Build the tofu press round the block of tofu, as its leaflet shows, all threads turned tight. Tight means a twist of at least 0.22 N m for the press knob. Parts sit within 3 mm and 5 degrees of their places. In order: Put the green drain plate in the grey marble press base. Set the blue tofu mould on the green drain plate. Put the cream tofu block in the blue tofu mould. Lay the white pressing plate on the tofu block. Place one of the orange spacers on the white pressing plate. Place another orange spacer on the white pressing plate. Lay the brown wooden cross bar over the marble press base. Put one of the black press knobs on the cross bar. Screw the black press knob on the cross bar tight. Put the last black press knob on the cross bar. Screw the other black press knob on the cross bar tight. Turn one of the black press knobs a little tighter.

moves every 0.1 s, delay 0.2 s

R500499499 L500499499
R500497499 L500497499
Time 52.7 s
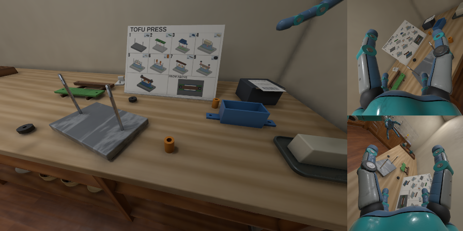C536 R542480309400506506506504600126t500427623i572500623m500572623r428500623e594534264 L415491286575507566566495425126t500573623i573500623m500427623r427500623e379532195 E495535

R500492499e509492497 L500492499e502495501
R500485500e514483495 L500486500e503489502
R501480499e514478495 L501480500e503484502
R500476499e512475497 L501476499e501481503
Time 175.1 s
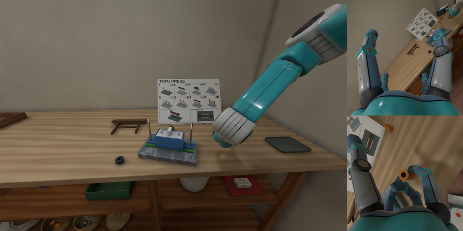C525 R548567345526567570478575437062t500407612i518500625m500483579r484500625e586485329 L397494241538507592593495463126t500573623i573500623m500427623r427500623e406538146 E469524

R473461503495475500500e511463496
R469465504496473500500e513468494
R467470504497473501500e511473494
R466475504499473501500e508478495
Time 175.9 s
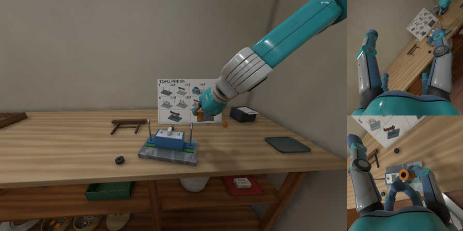C525 R519543348471572563531570435062t500407612i518500625m500483579r484500625e592462326 L397494241538507592593495463126t500573623i573500623m500427623r427500623e406538146 E469524

R472511503503482502500e507535501
R483514501502487502500e520553494 Le500500500
R494515501502492501500e525557488
R498515501502493501500e520552485
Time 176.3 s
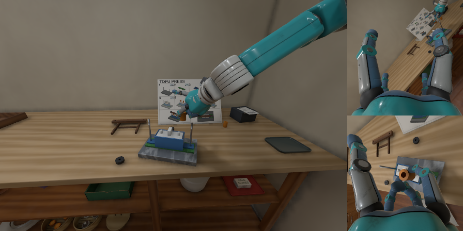C525 R506548349452568555545573449062t500407612i518500625m500483579r484500625e595476326 L397494241538507592593495463126t500573623i573500623m500427623r427500623e406538146 E469524

R497515501502493501500e515547484
R498515501502494501500e512540484
R499515500502495501500e509536484
R500508500502497501500e506522489
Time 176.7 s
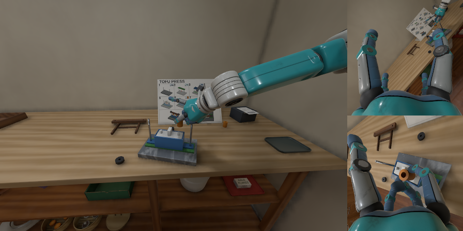C525 R504554349446566552548575455062t500407612i518500625m500483579r484500625e602496320 L397494241538507592593495463126t500573623i573500623m500427623r427500623e406538146 E469524

R501503500
hold
R500499499
hold
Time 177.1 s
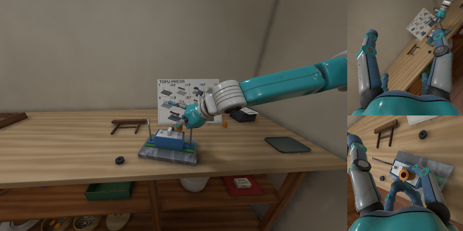C525 R504557350444565552549576457062t500407612i518500625m500483579r484500625e604502317 L397494241538507592593495463126t500573623i573500623m500427623r427500623e406538146 E469524

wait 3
R499501499499500501500
R499504499
R499505499499499501500
R500504499e502509495
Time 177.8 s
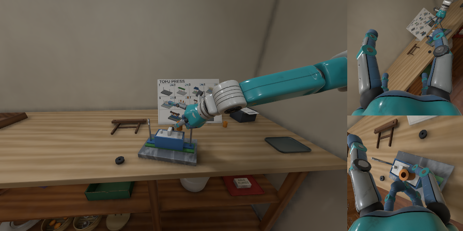C525 R504557349444565551548576457062t500407612i518500625m500483579r484500625e603503317 L397494241538507592593495463126t500573623i573500623m500427623r427500623e406538146 E469524

R501505499e502513493
R501506499e501513493
R500507500e500514493
R500507500e500514493
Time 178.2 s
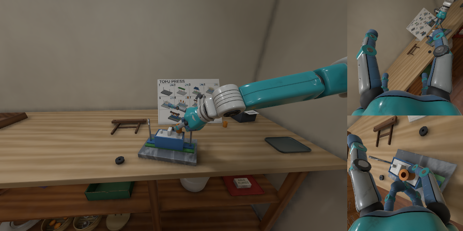C525 R504560349443565550548576457062t500407612i518500625m500483579r484500625e604507315 L397494241538507592593495463126t500573623i573500623m500427623r427500623e406538146 E469524

R500504500e500510495
R500500500
hold
hold
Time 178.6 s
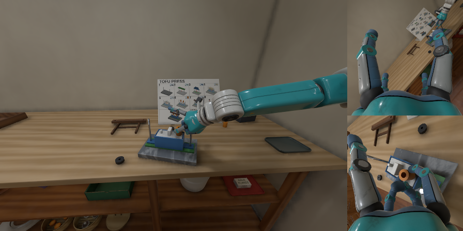C525 R504563349443565550548576457062t500407612i518500625m500483579r484500625e604511312 L397494241538507592593495463126t500573623i573500623m500427623r427500623e406538146 E469524

Ri503500500r497500500
hold
hold
Ri503500500
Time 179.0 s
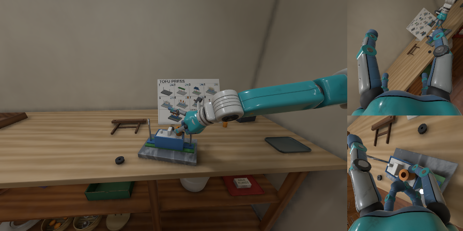C525 R504563349443565550548576457062t500407612i519500625m500483579r483500625e604511312 L397494241538507592593495463126t500573623i573500623m500427623r427500623e406538146 E469524

Rr498500500
Ri503500500
Ri503500500r498500500
hold
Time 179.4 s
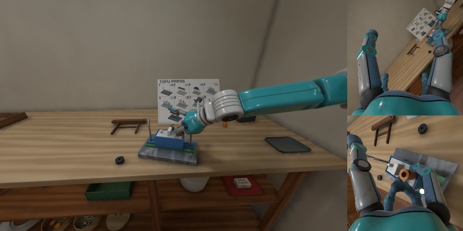C525 R504563349443565550548576457062t500407612i522500625m500483579r481500625e604511312 L397494241538507592593495463126t500573623i573500623m500427623r427500623e406538146 E469524

hold
R500485499i501500499r499500499
R502470501
R513465509499502500500r500500499
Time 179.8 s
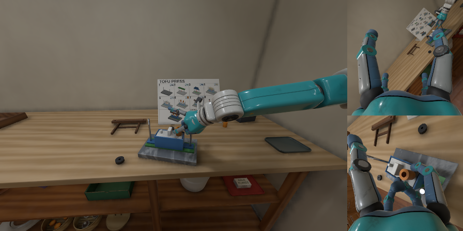C525 R504562349443565550548576457062t500407612i524500625m500483579r479500625e604510313 L397494241538507592593495463126t500573623i573500623m500427623r427500623e406538146 E469524

R524470517499505500500i499500499r501500499
R534483525500506500500e519470497
R541497529500506500500i499500499
R543505531499507500500
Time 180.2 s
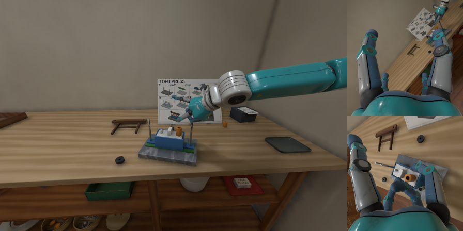C525 R511549355445565553546576454062t500407612i524500624m500483579r480500624e611498314 L397494241538507592593495463126t500573623i573500623m500427623r427500623e406538146 E469524

R543509531499508500500
R542511531500509500500
R542513530500509500500e507496494
R542515530500509500500e505496496
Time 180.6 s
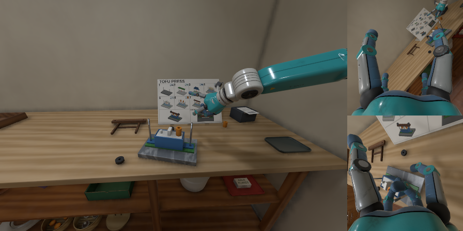C525 R529552369451566558540575448062t500407612i523500623m500483579r480500623e618492309 L397494241538507592593495463126t500573623i573500623m500427623r427500623e406538146 E469524

R542516530500509500500
R541516530500509500500
R540516529501509500500
R540517529501508500500
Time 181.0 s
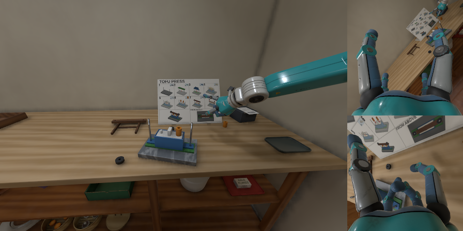C525 R550560385461566564532575442062t500407612i523500623m500483579r480500623e619492308 L397494241538507592593495463126t500573623i573500623m500427623r427500623e406538146 E469524

R541518529500508500500
R539517529501507500500e491505507
R536517527501506500500
R530513522500505500500
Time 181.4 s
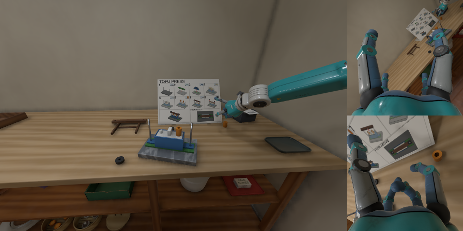C525 R566568396468565568525576440062t500407612i523500623m500483579r480500623e617495309 L397494241538507592593495463126t500573623i573500623m500427623r427500623e406538146 E469524

R521509515500503500500
R511504507
R504500502
hold
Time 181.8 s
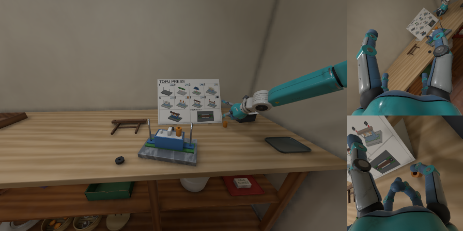C525 R577573405471565571522576439062t500407612i523500623m500483579r480500623e613496313 L397494241538507592593495463126t500573623i573500623m500427623r427500623e406538146 E469524

hold
hold
hold
Ri503500500r497500500
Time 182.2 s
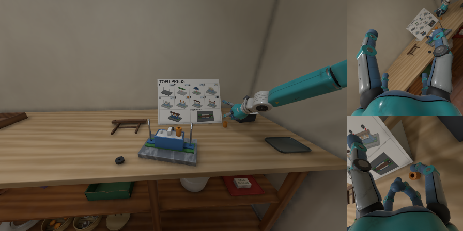C525 R577574405472565571522576439062t500407612i523500623m500483579r480500623e613496313 L397494241538507592593495463126t500573623i573500623m500427623r427500623e406538146 E469524

hold
hold
Rr497500500
Rr497500500
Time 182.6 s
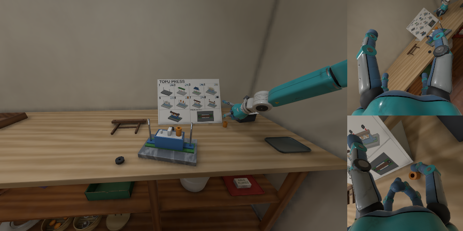C525 R577574405472565571522576439062t500407612i525500623m500483579r478500623e613496313 L397494241538507592593495463126t500573623i573500623m500427623r427500623e406538146 E469524

Rr497500500
hold
hold
Rr499500500
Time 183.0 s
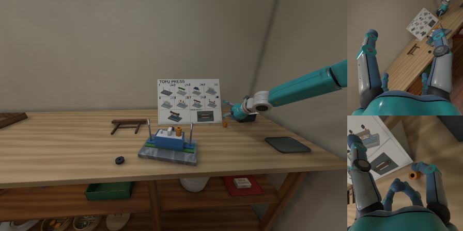C525 R577574405472565571522576439062t500407612i526500623m500483579r475500623e613496313 L397494241538507592593495463126t500573623i573500623m500427623r427500623e406538146 E469524

hold
hold
R500507500500501500500
R499515501
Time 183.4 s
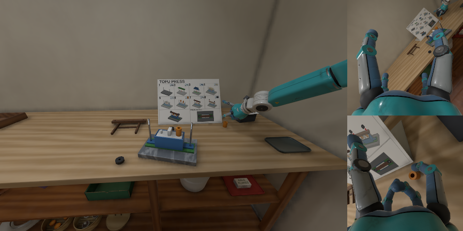C525 R577574405472565571522576439062t500407612i526500623m500483579r474500623e613496313 L397494241538507592593495463126t500573623i573500623m500427623r427500623e406538146 E469524

R499519500501501499500
R500518500
R501516499
R500511500
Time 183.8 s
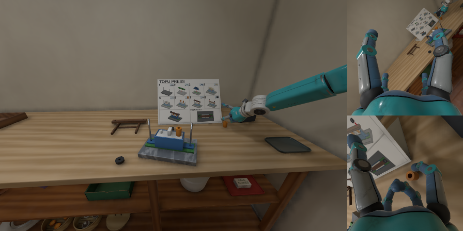C525 R577580405473564572522576439062t500407612i526500623m500483579r474500623e610503312 L397494241538507592593495463126t500573623i573500623m500427623r427500623e406538146 E469524

R500506500
hold
hold
R500501500
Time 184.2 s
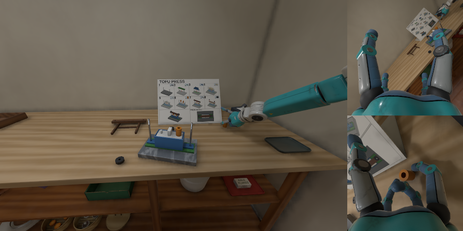C525 R577585406473564572522577440062t500407612i526500623m500483579r474500623e608506312 L397494241538507592593495463126t500573623i573500623m500427623r427500623e406538146 E469524

R499503501
hold
hold
hold
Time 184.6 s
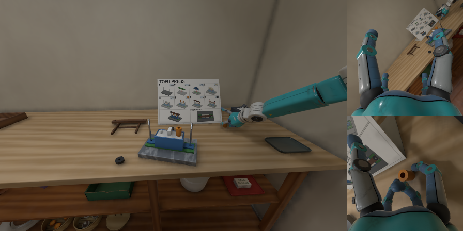C525 R577586406473564572522577440062t500407612i526500623m500483579r474500623e607507313 L397494241538507592593495463126t500573623i573500623m500427623r427500623e406538146 E469524

R501499499
hold
hold
R501499499
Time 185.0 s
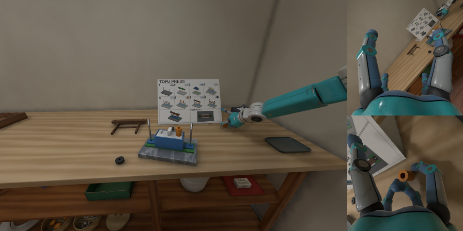C525 R577586406473564572522577440062t500407612i526500623m500483579r474500623e607507313 L397494241538507592593495463126t500573623i573500623m500427623r427500623e406538146 E469524

hold
hold
hold
Ri497500501r503500501
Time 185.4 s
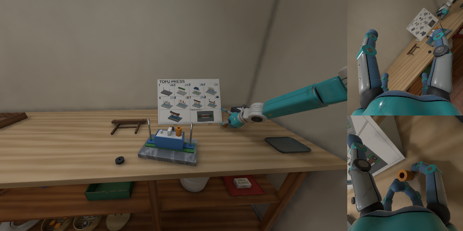C525 R577586406473564572522577440062t500407612i526500623m500483579r474500623e607507313 L397494241538507592593495463126t500573623i573500623m500427623r427500623e406538146 E469524

hold
hold
Ri497500501r503500501
hold
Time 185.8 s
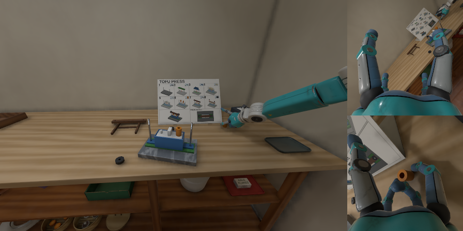C525 R577586406473564572522577440062t500407612i524500624m500483579r476500624e607507313 L397494241538507592593495463126t500573623i573500623m500427623r427500623e406538146 E469524

Ri497500501r503500501
Ri497500500r503500500
Ri496500500r504500500
Ri496500499r505500499
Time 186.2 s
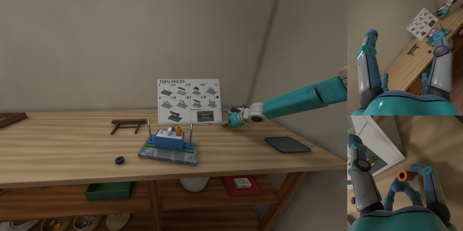C525 R577586406473564572522577440062t500407612i522500625m500483579r478500625e607507313 L397494241538507592593495463126t500573623i573500623m500427623r427500623e406538146 E469524

Ri496500499r505500499
Ri495500499r505500499
Rr505500499
Ri495500499r505500498
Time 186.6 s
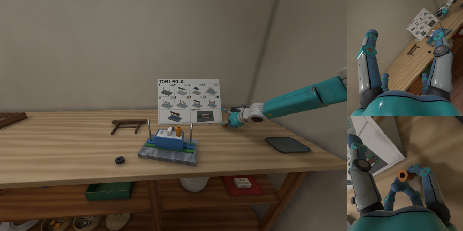C525 R577586406473564572522577440062t500407612i518500625m500483579r483500625e607507313 L397494241538507592593495463126t500573623i573500623m500427623r427500623e406538146 E469524

Rr505500498
Ri495500498
R500498500
hold
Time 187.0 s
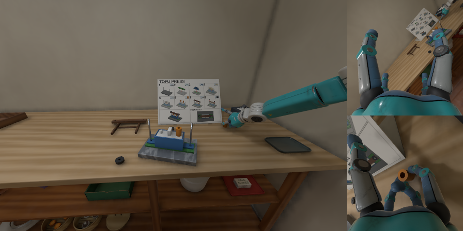C525 R577586406473564572522577440062t500407612i517500625m500483579r484500625e607507313 L397494241538507592593495463126t500573623i573500623m500427623r427500623e406538146 E469524

hold
hold
R500490500
R500481500
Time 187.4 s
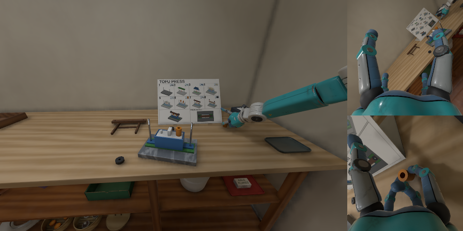C525 R577586406473564572522577440062t500407612i517500625m500483579r484500625e607507313 L397494241538507592593495463126t500573623i573500623m500427623r427500623e406538146 E469524

R500476499
R500476499
R500480500
R500485500
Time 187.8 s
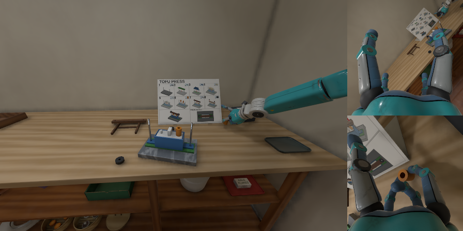C525 R577578406473564572522577439062t500407612i517500625m500483579r484500625e612501312 L397494241538507592593495463126t500573623i573500623m500427623r427500623e406538146 E469524

R500492499
hold
hold
hold
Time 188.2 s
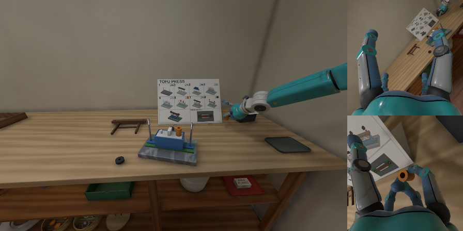C525 R577573406473564572522577439062t500407612i517500625m500483579r484500625e613498312 L397494241538507592593495463126t500573623i573500623m500427623r427500623e406538146 E469524

R488494493500499500500e503498499
R475489486499498500500e506498496
R466485481499497500500e507500494
R461484478500495500500e506501494
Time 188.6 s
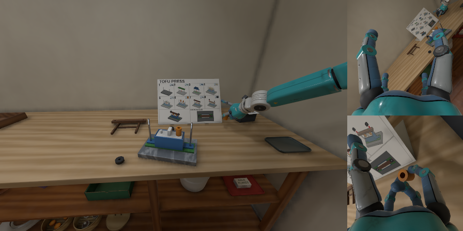C525 R571571403472565571523576439062t500407612i517500625m500483579r484500625e614497311 L397494241538507592593495463126t500573623i573500623m500427623r427500623e406538146 E469524

R458484477500494500500e503500497
R457484477500494500500e500499500
R457484476500494500500e498500502
R457485476499494500500e495502504
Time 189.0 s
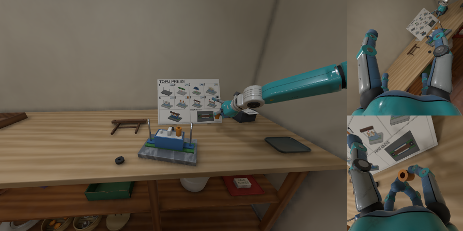C525 R553565393467565568528576441062t500407612i517500625m500483579r484500625e616497310 L397494241538507592593495463126t500573623i573500623m500427623r427500623e406538146 E469524

R457486476499493500500e493501506
R456486476500493500500
R456487476500493500500
R457487476500493500500
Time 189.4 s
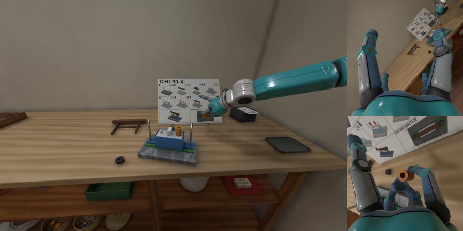C525 R532558380460566564534575444062t500407612i517500625m500483579r484500625e613498312 L397494241538507592593495463126t500573623i573500623m500427623r427500623e406538146 E469524

R457488476500493500500e484506510
R457489476500493500500
R456489476500493500500
R456491475500494500500
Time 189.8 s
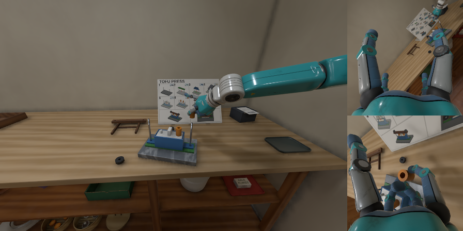C525 R515554371454566560540576448062t500407612i517500625m500483579r484500625e606502316 L397494241538507592593495463126t500573623i573500623m500427623r427500623e406538146 E469524

R456493475500494501500
R456497475500494501500e470514509
R459503477500495500500
R465508481500496500500
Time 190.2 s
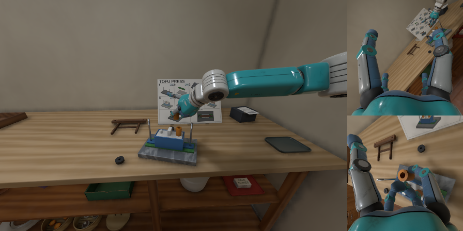C525 R495551360448565555544576452062t500407612i517500625m500483579r484500625e594508319 L397494241538507592593495463126t500573623i573500623m500427623r427500623e406538146 E469524

R477512487500497500500
R490513493
R497508497
hold
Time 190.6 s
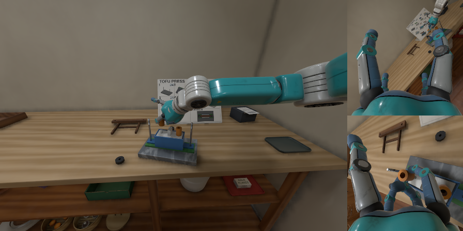C525 R485556354446565553546576454062t500407612i517500625m500483579r484500625e585515319 L397494241538507592593495463126t500573623i573500623m500427623r427500623e406538146 E469524

hold
hold
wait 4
R502502499501499500500
R502505498
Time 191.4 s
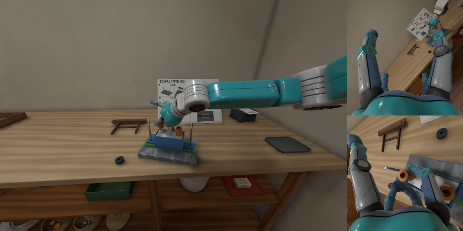C525 R484557354446565553546576454062t500407612i517500625m500483579r484500625e585515319 L397494241538507592593495463126t500573623i573500623m500427623r427500623e406538146 E469524

R502505499
R500505499
R500505499
R500505499
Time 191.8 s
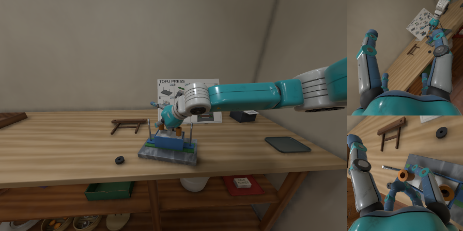C525 R485559353445565553546576455062t500407612i517500625m500483579r484500625e586517318 L397494241538507592593495463126t500573623i573500623m500427623r427500623e406538146 E469524

R498506498501499500500e498520487
R500508499e497534476
R503505500500501500500e499526481
Re499510493
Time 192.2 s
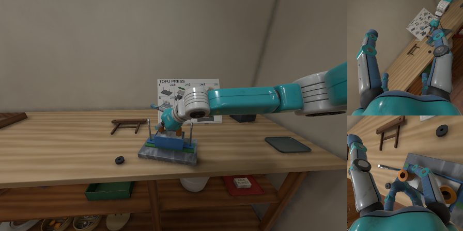C525 R484563353445564553547576456062t500407612i517500625m500483579r484500625e585525313 L397494241538507592593495463126t500573623i573500623m500427623r427500623e406538146 E469524

R500499500500500500500
hold
Ri502500500r497500500
Ri503500500
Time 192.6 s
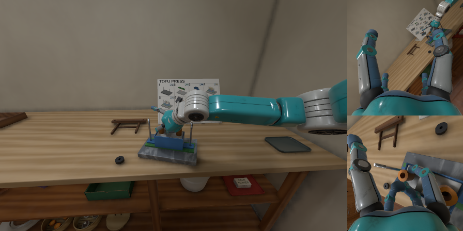C525 R485564353445565553547576455062t500407612i517500625m500483579r484500625e585527311 L397494241538507592593495463126t500573623i573500623m500427623r427500623e406538146 E469524

Ri503500500
Rr497500500
hold
Ri502500500r497500500
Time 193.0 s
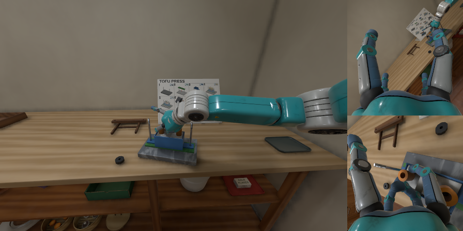C525 R485564353445565553547576455062t500407612i520500625m500483579r480500625e585527311 L397494241538507592593495463126t500573623i573500623m500427623r427500623e406538146 E469524

Ri503500500
hold
Ri502500499r499500499
hold
Ri500500499r500500499
Ri499500499r501500499
hold
R500496500t500517510i514500500m500509517r485500500
R500486499t500532512i519500500m500545542r481500500
R500473499t500528509m500557541
